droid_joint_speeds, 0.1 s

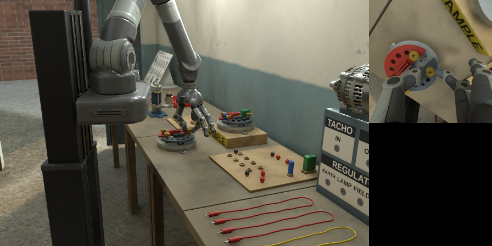R joints -73 38 -21 124 26 27 48, 311 354 887, 0 0 -100, 87 -49 0, 17, tips 0 -22 175, 30 99 175, 0 18 177, -30 95 176. Torso joints 844. Base. Camera 256 -1108 1353, 2 96 -29, 100 -3 -1

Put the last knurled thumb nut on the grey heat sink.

[0.01, 0.03, 0.02, -0.01, 0.03, -0.03, 0.00, 0.98, 0.000, 0.000, 0.000, 0.000, 0.000, 0.000, 0.000, 0.000, 0.000, 0.000, 0.000, 0.000, 0.000, 0.000, 0.000, 0.00]
